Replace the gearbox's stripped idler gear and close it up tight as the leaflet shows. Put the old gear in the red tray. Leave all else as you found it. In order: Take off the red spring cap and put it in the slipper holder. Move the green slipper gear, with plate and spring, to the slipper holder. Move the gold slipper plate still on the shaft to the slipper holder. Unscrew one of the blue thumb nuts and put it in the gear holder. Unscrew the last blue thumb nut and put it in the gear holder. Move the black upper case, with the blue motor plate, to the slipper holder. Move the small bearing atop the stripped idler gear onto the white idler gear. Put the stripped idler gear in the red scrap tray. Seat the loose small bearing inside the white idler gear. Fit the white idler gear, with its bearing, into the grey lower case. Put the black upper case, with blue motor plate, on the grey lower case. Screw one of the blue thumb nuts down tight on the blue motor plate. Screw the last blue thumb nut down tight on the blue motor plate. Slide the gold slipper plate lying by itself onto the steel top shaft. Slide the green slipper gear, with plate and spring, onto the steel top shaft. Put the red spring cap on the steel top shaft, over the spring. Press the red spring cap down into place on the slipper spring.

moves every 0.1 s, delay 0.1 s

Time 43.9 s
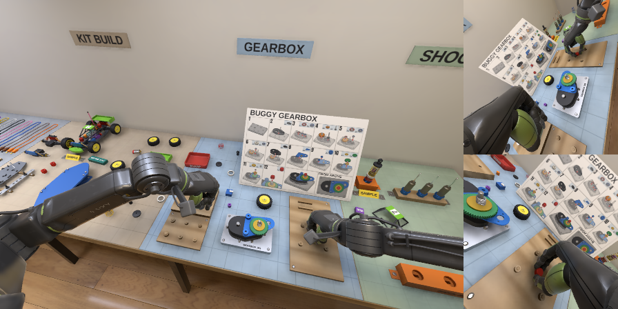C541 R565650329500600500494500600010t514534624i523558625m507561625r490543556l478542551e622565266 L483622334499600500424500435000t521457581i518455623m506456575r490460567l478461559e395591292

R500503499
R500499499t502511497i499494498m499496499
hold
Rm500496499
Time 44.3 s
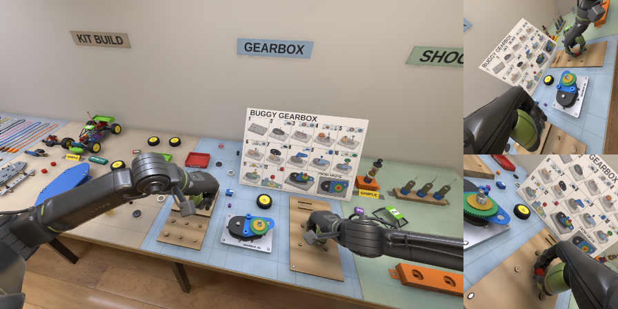C541 R565650329500600500494500600009t514535624i523558625m506561625r490543556l478542551e622566266 L483622334499600500424500435000t521457581i518455623m506456575r490460567l478461559e395591292

hold
hold
hold
Rt501505498i500497499m500498499
Rt500499500i500499500m500499500
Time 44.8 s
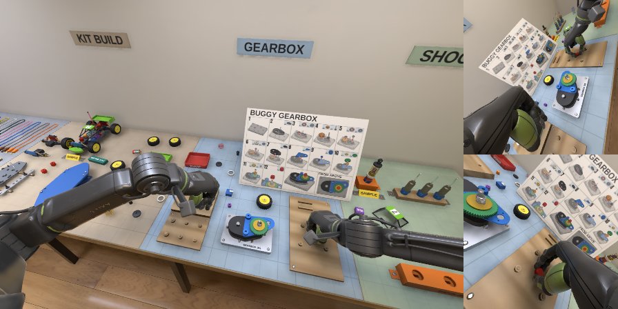C541 R565650329500600500494500600009t515535624i523558625m506561625r490543556l478542551e622565266 L483622334499600500424500435000t521457581i518455623m506456575r490460567l478461559e395591292

Rt500498500i500502500m500502500
Rt500497500i500505500m500505500
R500499499t500494500i500508500m500507500r500499502l500499501
Ri500509500m500507500r500500504l500500503
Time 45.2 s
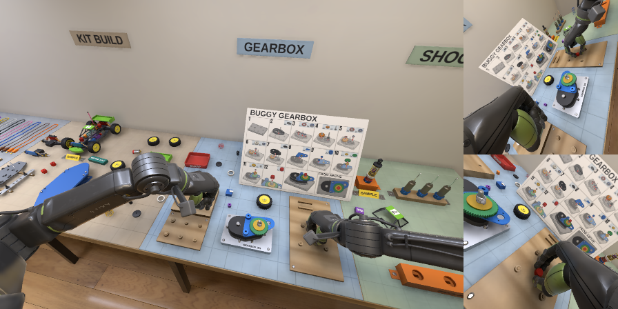C541 R565650329500600500494500600014t514532624i523560625m506563625r490543556l478542551e622565266 L483622334499600500424500435000t521457581i518455623m506456575r490460567l478461559e395591292

Rr500499504l500499504
Ri500502500m500501500r500497504
Rr500498504l501497504
Rr500499505l501498503
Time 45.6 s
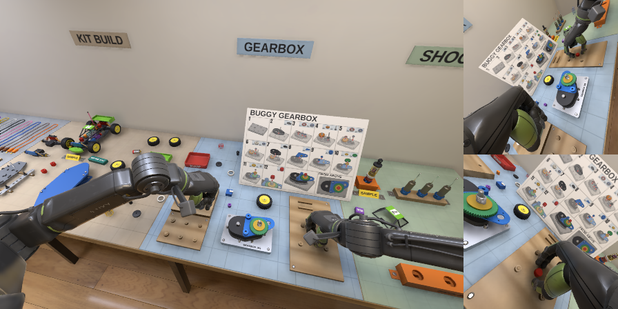C541 R565650329500600500494500600026t514527624i523568625m506569625r490540561l478540555e622565266 L483622334499600500424500435000t521457581i518455623m506456575r490460567l478461559e395591292

Rm500499500l501499503
hold
Rr500500501l500500501
Rl500500501 Lt500499502i499495502
Lt499500515i498484504m499500511
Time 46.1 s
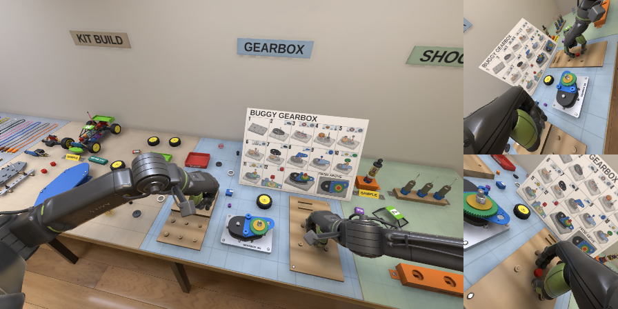C541 R565650329500600500494500600026t514526624i523568625m506568625r490540566l479539559e622565266 L483622334499600500424500435000t521457581i518455623m506456575r490460567l478461559e395591292

Lt497517537i501460505m498490532
Lt495545540i505449500m499461546
Lt495551525m500441536l501500500
Lt497537506i505480497m502450516
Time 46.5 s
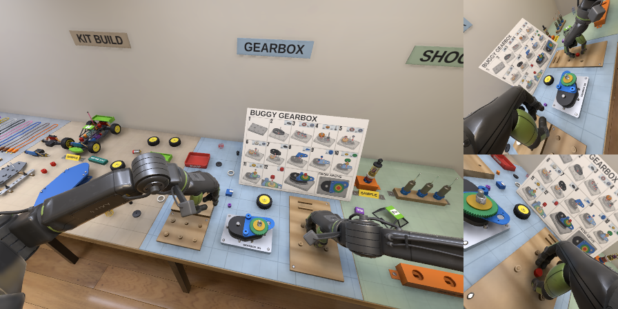C541 R565650329500600500494500600026t514526624i523568625m506568625r490540566l479539560e622565266 L483622334499600500424500435027t518473618i518419629m504444609r490460567l478461559e395591292

Lt499517498i503487497m502476501
Lt500506498m501491499
Lt500503499m500497500
hold
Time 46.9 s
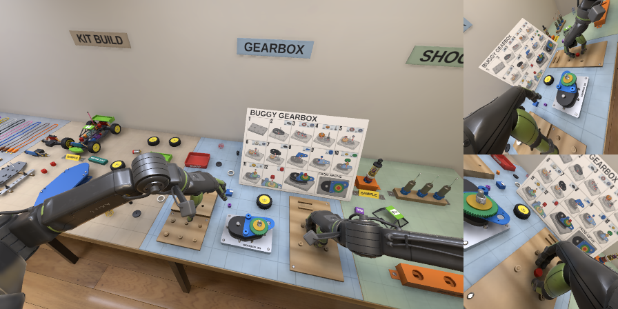C541 R565650329500600500494500600026t514526624i523568625m506568625r490540566l479539560e622565266 L483622334499600500424500435096t515511623i523397625m506395625r490460567l479461559e395591292

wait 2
R500498499t501497500i500502500m500502500 Lt500498501i500501500m500501500
R500492499t501485500i500514500m500514500 Lt500483501i500511500m500512500
R499485499t500479500i500520500m500520500 Lt500484501
R493476499i500516500 Lt500488501i501508499m500512500
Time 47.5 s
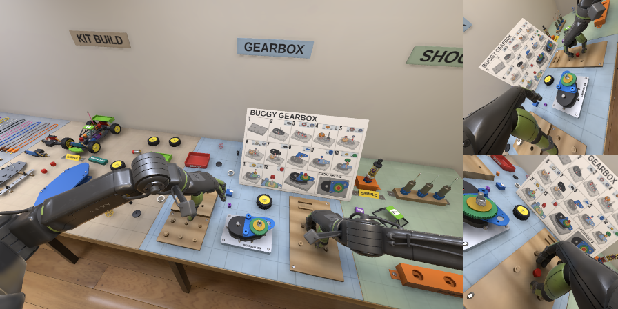C541 R565648329500600500494500600043t515518624i523576625m506576625r490540566l479539560e622565265 L483622334499600500424500435086t515504624i523405627m506401625r490460567l479461559e395591292

R485469500m500508500 Lt500495500i501509499m500512500
R473467501e490485516 Lt500498498i500512500m500512500
R462467503500501500500e484483525 Lt500499498i500512500m500512500
R455470504500503500500e476488532 Lt500491499i500512500m500512500
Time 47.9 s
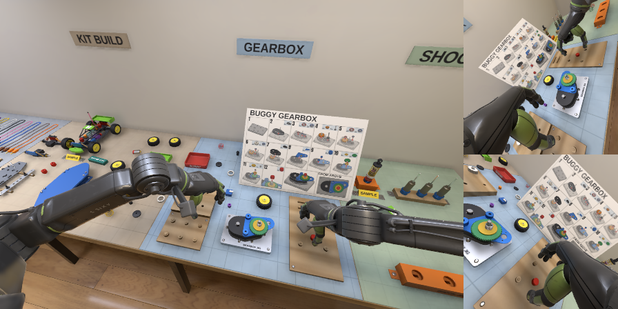C541 R556636329500600500495500600068t514505624i523588625m506588625r490540566l479539560e621560268 L483622334499600500424500435063t515495625i524418625m506416625r490460567l479461559e395592292

R452477503500506500500e469493536 Lt500489500i500512500m500512500
R450485503500509500500e460499539 Lt500489500i500511500m500512500
R450492503500512500500e453505539 Lt500489500i500505500m500505500
R456499502500512500500e454507533 Lt500490500i500503500m500504500
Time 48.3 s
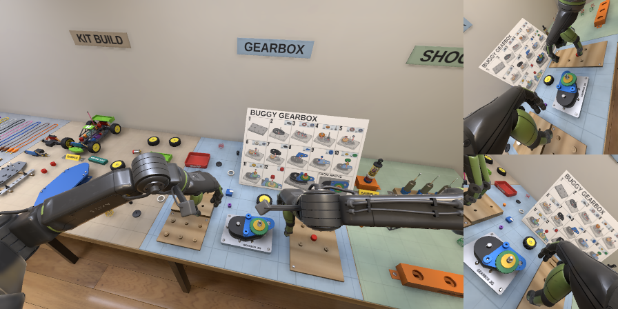C541 R536627331500600500505500600068t514505624i523588625m506588625r490540566l479539560e608556283 L483622334499600500424500435036t515483624i524432625m506431626r490460567l479461559e395591292

R465500502500511500500e462507524 Lt500499500i500502500
R477501501500508500500 Lt501496499i499504499m500505499r500499498l500500499
R487500499501504500500 Lt500499500i500501500m500501500r500500499l501500500
R495499499 Lt500493499i500502500m500502499r500500499l500500499
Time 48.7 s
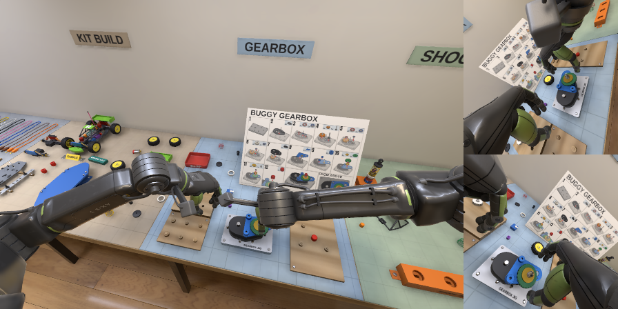C541 R522628332500600500520500598068t514505624i523588625m506588625r490540566l479539560e591559293 L483622334500600500424500435026t515476624i523435625m506435625r490460566l478461559e396591291

R499499499500500500500 Lt500497500i500498500m500498500r500500501l500500501
Lt500496500i500501500m500501500r500499500
Lt500500501i500498500m500498500r500500501
Lm500499500
hold
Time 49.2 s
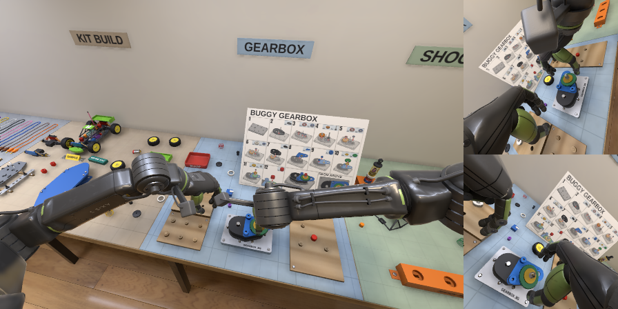C541 R521628332500600500520500598068t514505624i523588625m506588625r490540566l479539560e589560294 L483622334500600500424500435023t515472624i524434625m506434625r490460566l478461560e396591292

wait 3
R502499499
hold
R502499499
hold
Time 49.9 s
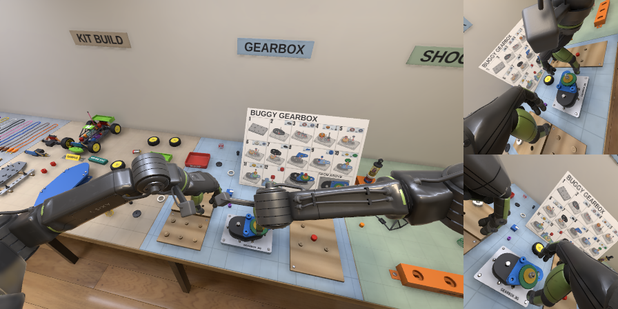C541 R521628332500600500520500598068t514505624i523588625m506588625r490540566l479539560e590559294 L483622334500600500424500435024t515473625i524434625m506434625r490460566l478461560e396591291

hold
R501504498
R501509498
R501515499
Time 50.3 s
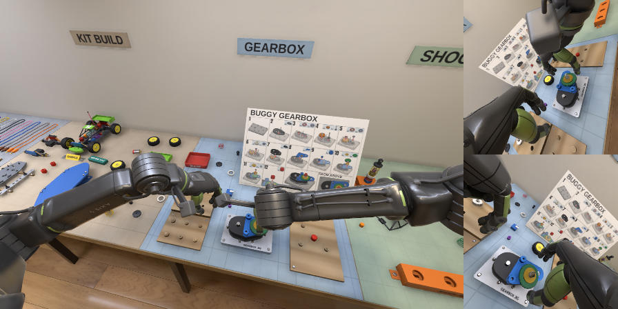C541 R522630332500600500520500598068t514505624i523588625m506588625r490540566l479539560e590560294 L483622334500600500424500435024t515473625i524434625m506434625r490460566l478461560e396591291

R501518499500501500500
R501518499
R501514499
R500510499e497503501
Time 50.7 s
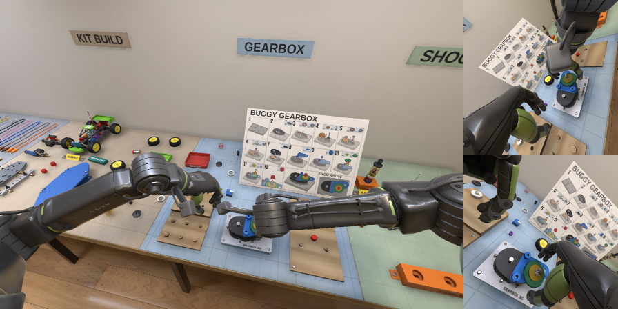C541 R522638332500600500521500598068t514505624i523588625m506588625r490540566l479539560e589566294 L483622334500600500424500435024t515473625i524434625m506434625r490460566l478461560e396591291

R500507498
hold
hold
hold
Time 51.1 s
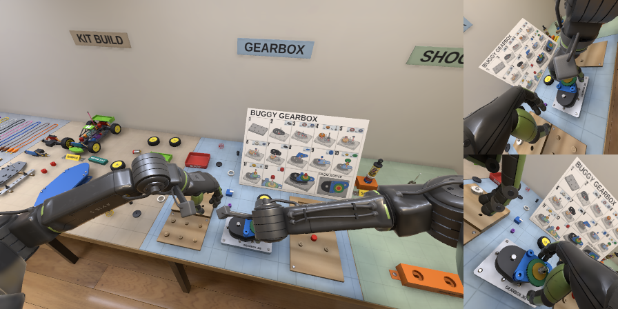C541 R522640332500600500521500598068t514505624i523588625m506588625r490540566l479539560e588566294 L483622334500600500424500435024t515473625i524434625m506434625r490460566l478461560e396591291

hold
Rt501507500i500494500m500495500
hold
Rt500506500i500494500m500495500
Rt500505500i500495500m500495500
Rt500505500i500495500m500495500
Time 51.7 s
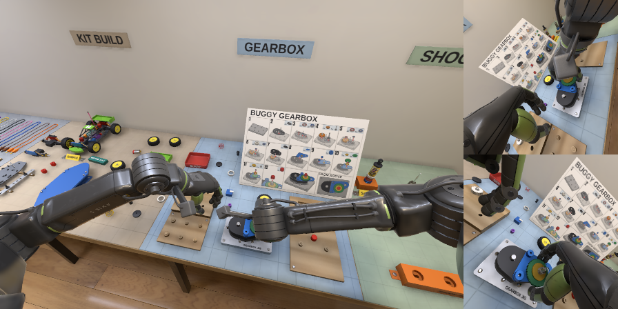C541 R522640332500600500521500598055t515512624i523582625m506583625r490540566l479539560e588566294 L483622334500600500424500435024t515473625i524434625m506434625r490460566l478461560e396592291

Ri500500501m500495500
Rt500501500i500499500m500499500
Rt500505500i500497500m500498500r500500499l500500499
Rt500510499i500494499m500496499r500500497l501500497
Rt500512499i499494499m500495499
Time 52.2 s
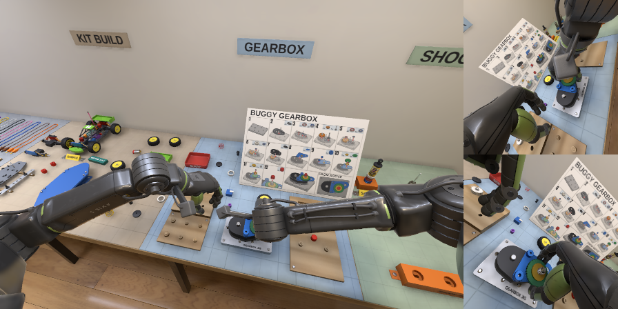C541 R522640332500600500521500598052t515513624i524580626m506580625r490540566l479539559e588566294 L483622334500600500424500435024t515473625i524434625m506434625r490460566l478461560e396592291

Rt501511499r500500497l501501497
Rt501512499i499493500m500494499r500500497l501501497
Rr500500497
Rr500500497l500500498
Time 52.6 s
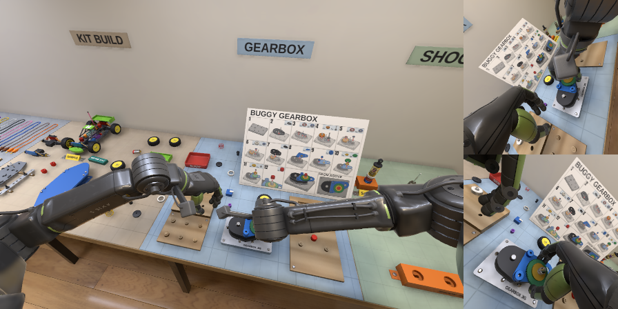C541 R522640332500600500521500598050t515514624i523580625m506580625r490540562l479540555e588566294 L483622334500600500424500435024t515473625i524434625m506434625r490460566l478461560e396591291

hold
Rr500501497l500500498
hold
hold
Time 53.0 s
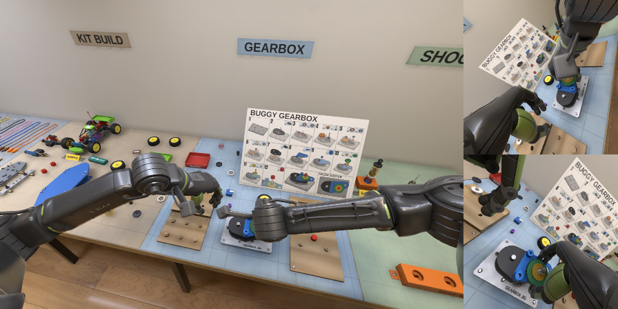C541 R522640332500600500521500598050t515514624i524580626m506579625r491541558l479540552e588566294 L483622334500600500424500435024t515473625i524434625m506434625r490460566l478461560e396592291

R501496499r499501499l500501499
R501493499
R501489499
R500486499r500501499l500501499
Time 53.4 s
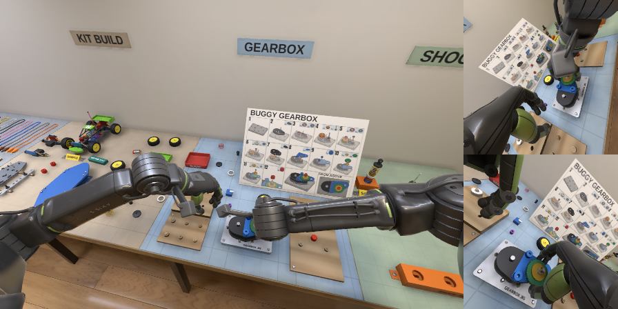C541 R522638332500600500521500598050t515514624i524580626m506579625r490542557l479541551e589565294 L483622334500600500424500435024t515473625i524434625m506434625r490460566l478461560e396591291

R500483499
R501482499
R503482500
R505484500
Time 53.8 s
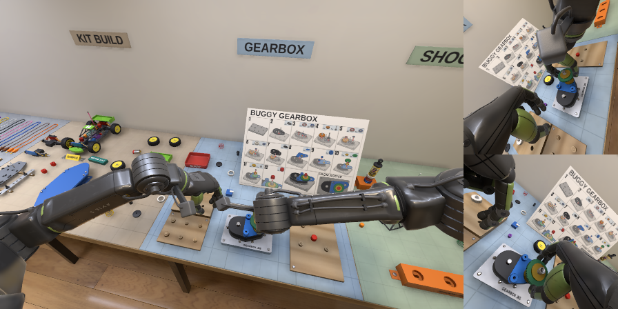C541 R522631332500600500521500598050t515514624i524580626m506579625r490542556l478541551e590561294 L483622334500600500424500435024t515473625i524434625m506434625r490460566l478461560e396592291

R511490501
R518496503e515492493
R526500505
R532502507
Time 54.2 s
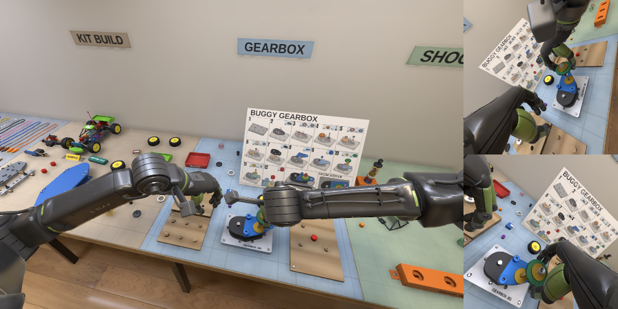C541 R529628334500600500521500598050t515514624i524580626m506579625r490542556l478541551e596558291 L483622334500600500424500435024t515473625i524434625m506434625r490460566l478461560e396591291

R538504508
R541505508
R542506509e527498479
R541508509e523499480
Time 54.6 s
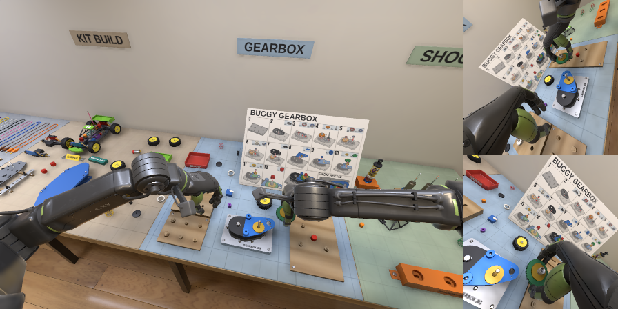C541 R544630337500600500521500598050t515514624i524580626m506579625r490542556l478541551e605559285 L483622334500600500424500435024t515473625i524434625m506434625r490460566l478461560e395591291

R538511508e519502482
R533516507e515505485
R527519506
R522519504
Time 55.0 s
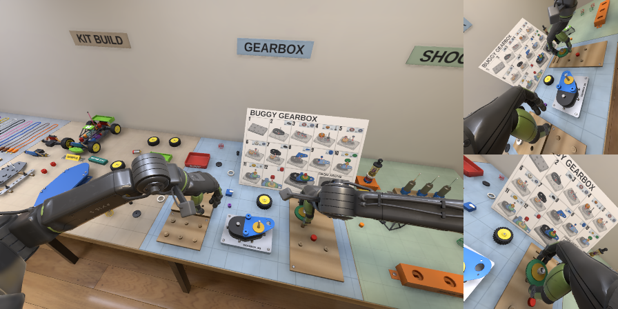C541 R559636341500600500521500598050t515514624i524580626m506579625r490542556l478541551e613559277 L483622334499600500424500435024t515473625i524434625m506434625r490460566l478461560e395591291

R516515503
R511513502
R507509501
R504504500
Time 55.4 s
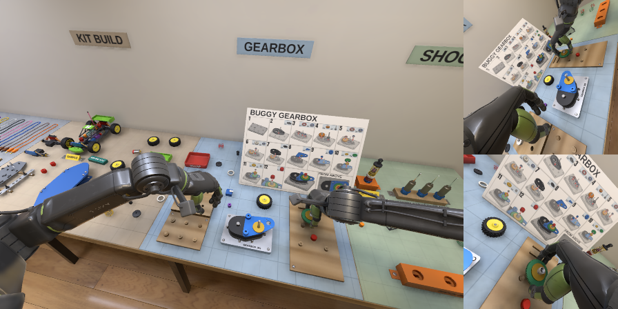C541 R566643343500600500521500598050t515514624i524580626m506579625r490542556l478541551e615563275 L483622334499600500424500435024t515473625i524434625m506434625r490460566l478461560e395591292

R502501499
hold
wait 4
R499499499
R498499499
